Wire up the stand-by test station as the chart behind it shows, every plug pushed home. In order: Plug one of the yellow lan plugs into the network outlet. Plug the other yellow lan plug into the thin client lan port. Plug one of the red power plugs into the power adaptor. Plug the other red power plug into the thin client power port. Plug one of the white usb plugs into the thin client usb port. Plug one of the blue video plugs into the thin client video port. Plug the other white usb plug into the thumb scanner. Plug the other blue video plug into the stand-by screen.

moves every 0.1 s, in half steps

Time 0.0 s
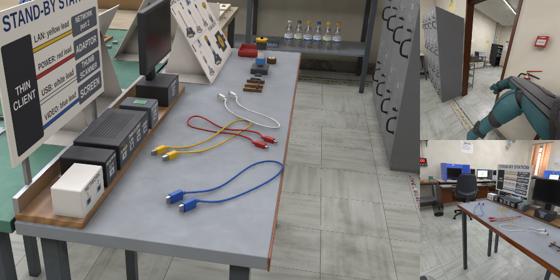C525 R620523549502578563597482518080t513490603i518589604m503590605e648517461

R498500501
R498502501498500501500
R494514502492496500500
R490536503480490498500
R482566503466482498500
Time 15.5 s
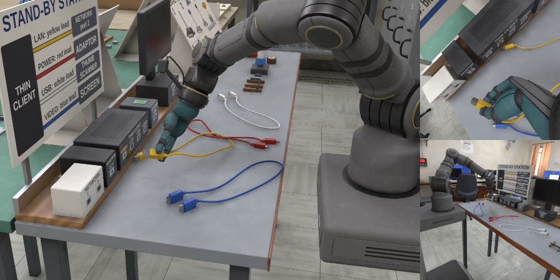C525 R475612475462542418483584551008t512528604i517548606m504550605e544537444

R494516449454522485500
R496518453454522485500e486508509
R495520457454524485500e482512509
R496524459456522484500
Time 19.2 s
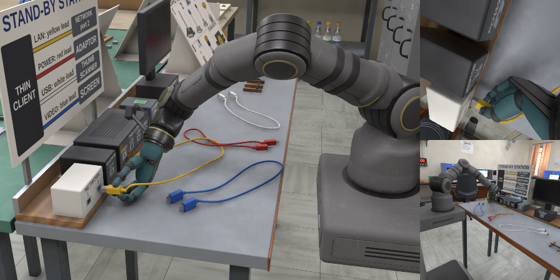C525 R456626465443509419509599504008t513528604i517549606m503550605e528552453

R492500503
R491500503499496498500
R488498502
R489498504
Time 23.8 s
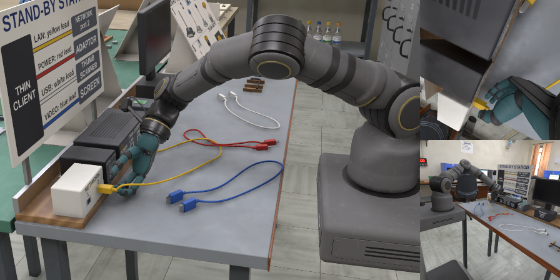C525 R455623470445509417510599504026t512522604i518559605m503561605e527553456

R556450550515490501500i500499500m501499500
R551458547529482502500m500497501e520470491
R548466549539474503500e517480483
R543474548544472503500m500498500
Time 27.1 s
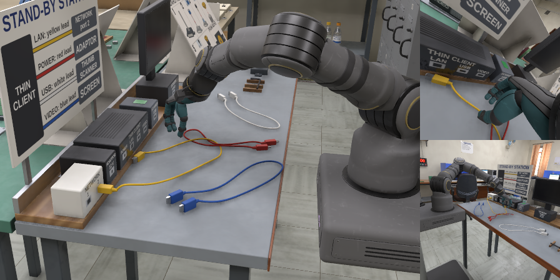C525 R480624531493600495441500581024t512521605i518558605m503558605e532550447

R470514481t501511498i500494499m500497499
R459522475t501503500i500499500m500499500
R458530473t501510497i500493498m500496499e488532485
R466532478t500496501i500501501m500499501
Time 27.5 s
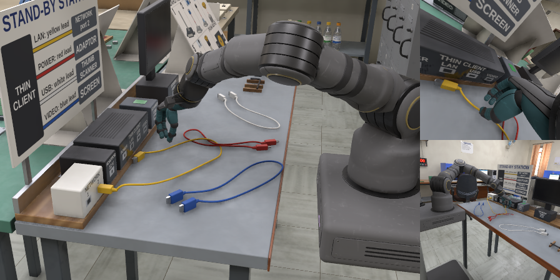C525 R475628527493600495441500581012t513529603i518553604m503555605e531553446

R477534483500500500500
R486532490i500503501
R492528496
R496520499
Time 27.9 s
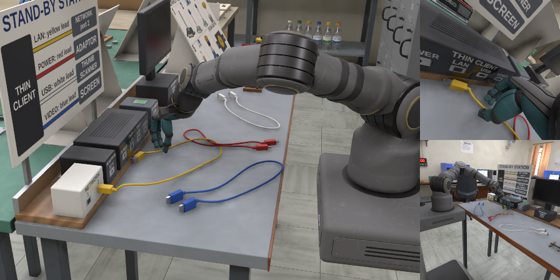C525 R472633525493600495441500581019t513524605i518555605m503555606e529557445

hold
Rm500501500
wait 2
Rt500506500i500495500m500496501
hold
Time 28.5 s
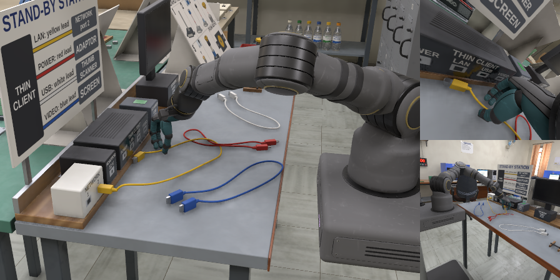C525 R472633525493600495441500581017t513524605i518554605m503555605e529557445

Rt500506500i500495500
Rt500506500i500494500m500495500
Rt500505500i500495500m500495500
Rt500505500i500494500m500495500
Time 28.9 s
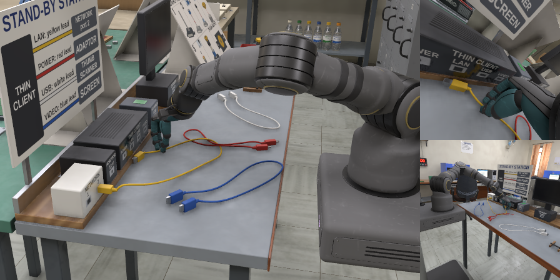C525 R472633525493600495441500581004t513532605i518547606m504549605e529557445

Rt500506499i500494499m500495500
Rt500506499i500494499m500496500
Rt500507499i500494498m500495500
Ri500494498m500495500
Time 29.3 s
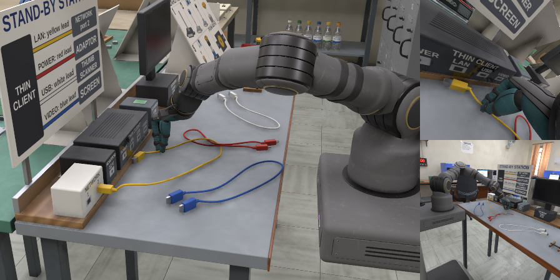C525 R472633525493600495441500581000t513534605i518544606m503545605e529557445

Rt499502499m500495500
Rm500495500
Rt500506498i499499499m500499499
Rt501512497i499496499m500499499
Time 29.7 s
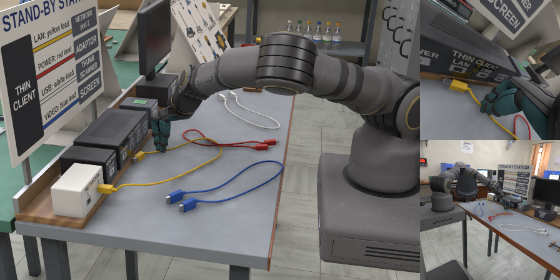C525 R472633525493600495441500581000t513533606i518542605m503541605e529557445

Rt501518494i499493497m500497498
Rt502518493i499491496
R506500500498504501500
R519494499497510503500m501496498
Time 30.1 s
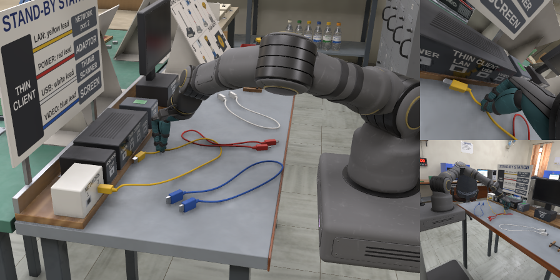C525 R472633525493600495441500581000t513535605i519541605m503542605e529557445

R538488499496518508500t501517494
R557486498494526513500
R570488498493532515500e527472475
R576494498493534515500e528474473
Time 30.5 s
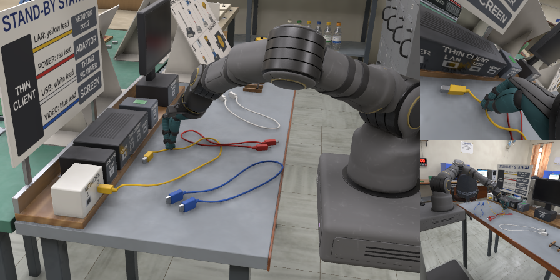C525 R479631525486599493451499587000t512540604i519540604m504542605e532553443

R574500499493536515500e525482474
R566508499492536514500
R549510499493530511500
hold
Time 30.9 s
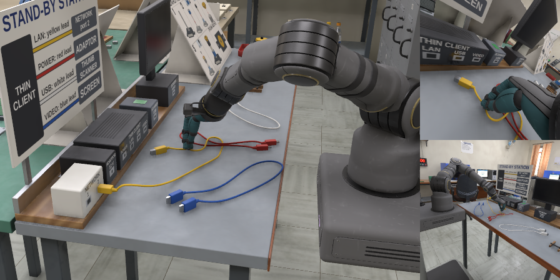C525 R489632524477597493468499595000t511540604i519540604m504543605e535551439

hold
R504502501
hold
hold
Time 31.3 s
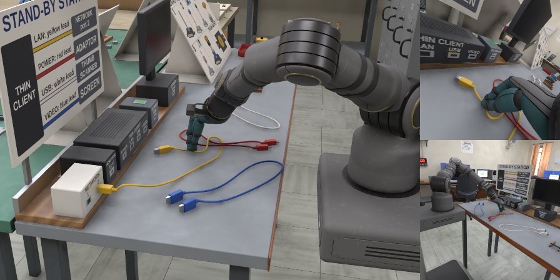C525 R491632524476597493472500596000t511540604i519540604m504543605e536550439

R501500502
Rt502509496i498496498m500497498
Rt502498499i499503500m500504499
Rt501485501i499513501m500512500
Rt502481501i500514500m500514500
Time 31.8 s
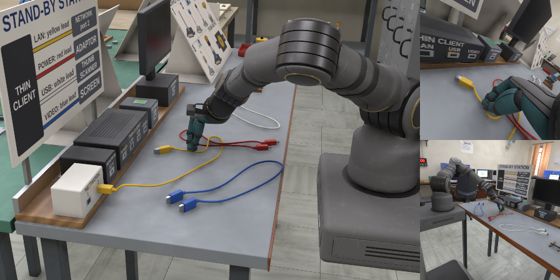C525 R491632524476597493472500596000t511537603i518545605m503547605e536550439

Rt502483501i500513501
hold
Rt500496500
Rt500499500
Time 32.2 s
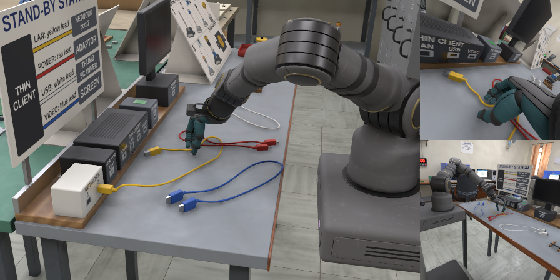C525 R491632524476597493472500596024t513521605i518557606m503557605e536550439

hold
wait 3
R499492503499498504500
R495480504501492508500
R486468509501484515500
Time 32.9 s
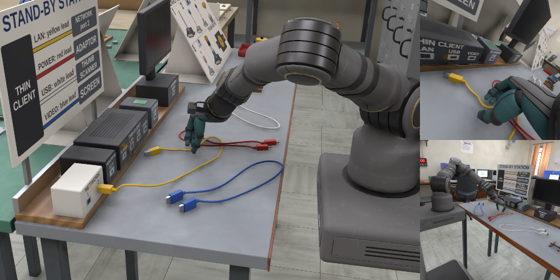C525 R490631524474596493470499595024t513521605i518557606m503557605e536550439

R476462515503472520500
R465464521504468524500
R455468527504470522500
R458476526504478518500
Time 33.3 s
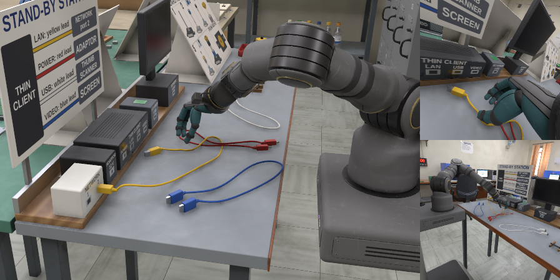C525 R485626527465593490456493590024t513521605i518557606m503558605e534552441

R470486517
hold
hold
hold
hold
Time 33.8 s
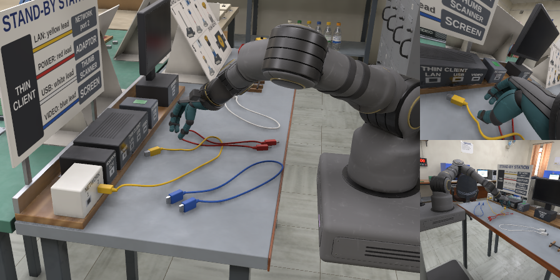C525 R482624529462592489453491588024t513521605i518557606m503558605e532553443

R483498494500496500500
R464498483500492500500
R444498474498486501500
R433504469498478501500
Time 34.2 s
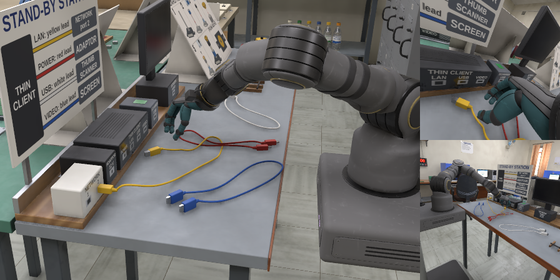C525 R478624527462592488450491586024t513521605i518557606m503558605e532553443

R441516473498472501500
R455528480500470500500
R472536489500476500500
R485538493
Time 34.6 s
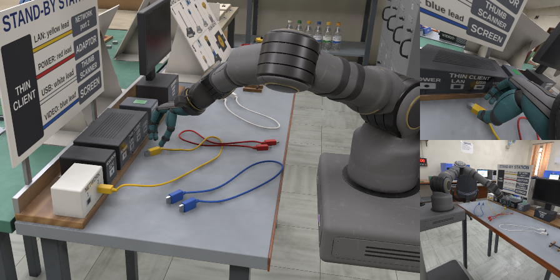C525 R470628523465592482438492578024t513521605i518557606m503558605e529556445

R495534498
R497530499
R500520500
hold
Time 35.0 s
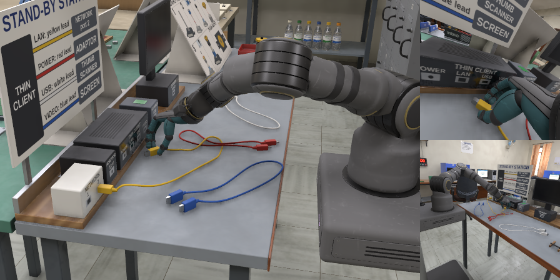C525 R469632522465592481436492576024t513521605i518557606m503558605e527559446

hold
hold
R501504502t500503500i500496500m500498500
Rt500505500i500494500m500496500
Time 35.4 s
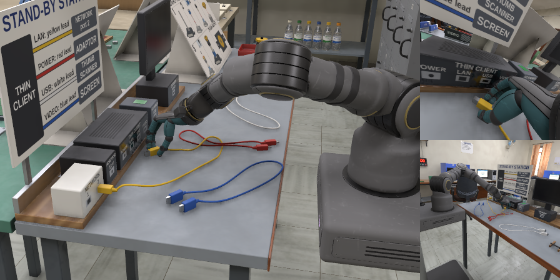C525 R469633522465592481436491576022t513522605i518556606m503557605e527560446

Rt500505500i500493499
Rt500505500i500493499m500496500
R500504500t500504500i500494500m500495500
Ri500499500
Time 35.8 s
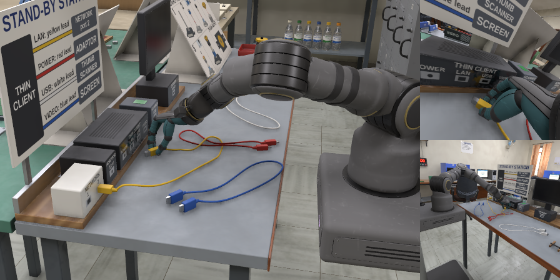C525 R469633522465592481436491576013t513526605i518549606m504554605e527560446

Rt500499500i499501500m500495500
Rm500495500
hold
Rm500495500
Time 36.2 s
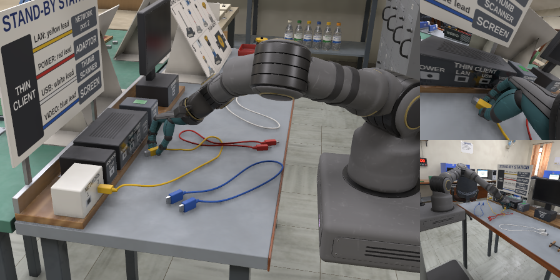C525 R469633523465592481436491576013t513525605i517551606m504551605e527560446

Rm500495500
Rm500495500
Rt500501500m500495500
R501504497t500502500i500499500m500498500
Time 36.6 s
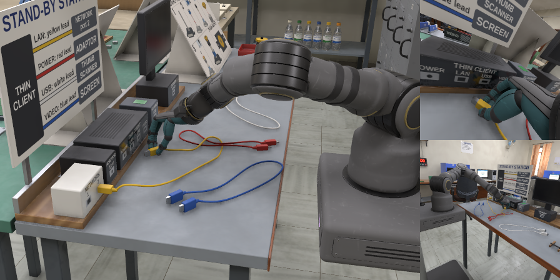C525 R469632523465592481436491576012t513525605i517551606m504548606e527560446

R501488497t500509498i500494499m500498499
R502470495497500499500t501515495i500490496m500496497e511482494
R506450494489504498500t501519493i500488495m500494496e517462500
R511442494479508495500t501513496i500493497m500495498
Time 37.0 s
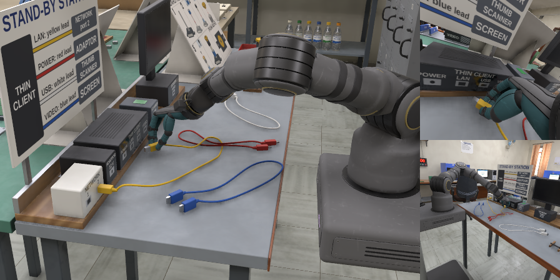C525 R469628521465591479436493577008t513528604i518548605m504548605e529558446

R514448493469514492500t501512496
R516456492462518488500
R518466491457520488500
R518472491455520487500
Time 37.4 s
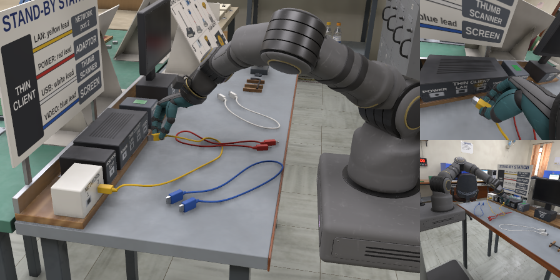C525 R472621519467588464444512582008t513527604i518548605m504548605e532549449

R518478491455520487500
R520482491456520484500
R519486489456520484500
R519488489454522485500
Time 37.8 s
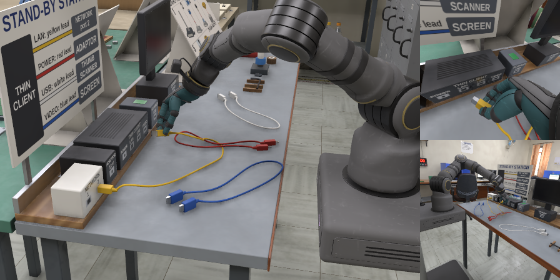C525 R475618517469579448455536582008t513527604i518548605m504548605e533545453

R517490489455522487500e493498528
R516492490455522487500
R516494490455520487500
R516496490455520487500
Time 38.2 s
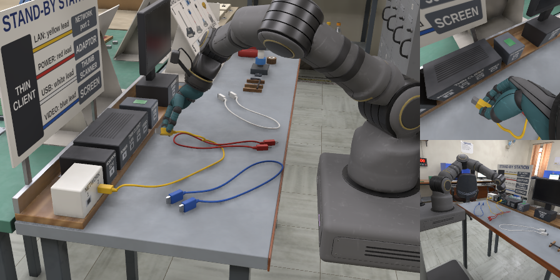C525 R477617515467567433467558575008t513527604i518548605m504548605e532545458

R516498490455520487500
R516498490455520487500
R515500488455520487500
R513500489453520487500
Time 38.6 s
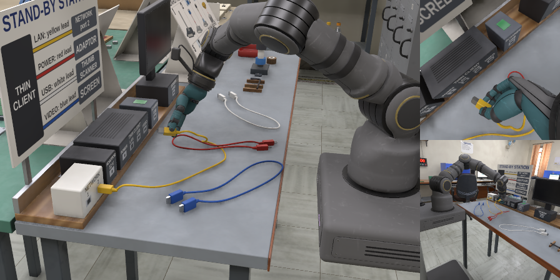C525 R480616513464552423480576561008t513527604i518548605m504548605e531545463

R513504489455520487500e491512535
R513504489455520487500e490514536
R513508489455520487500e489516534
R511508490455520487500
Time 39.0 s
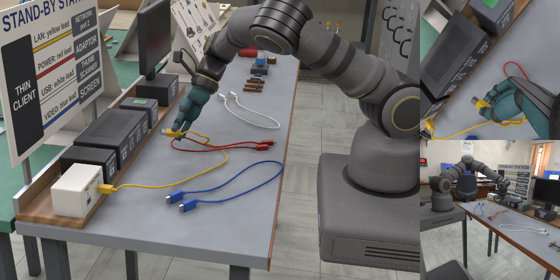C525 R481617510458535416491590542008t513527604i518548605m504548605e530546469

R509512490455520487500
R505514492455520487500
R504518492455520487500t502512496m500495497
R500522494455520487500
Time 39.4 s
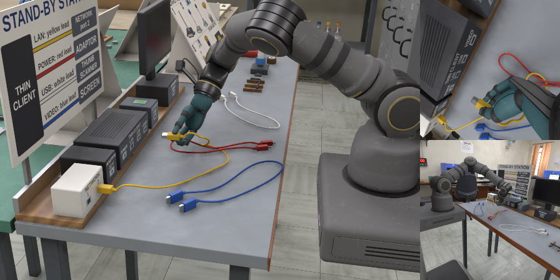C525 R482618509451518415501598519008t513527604i518548605m503548605e528549475

R494528496460518489500
R489534498467514491500
R489526500478510493500
hold
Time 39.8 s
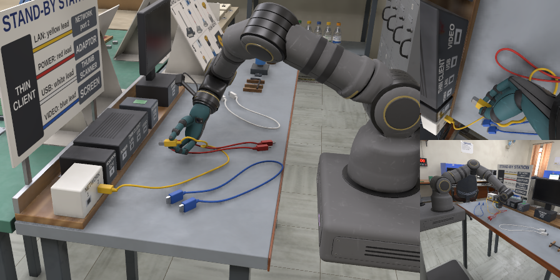C525 R480622509445506417507600502008t513527604i518548605m503548605e527553481

R496506501
hold
hold
R500500500
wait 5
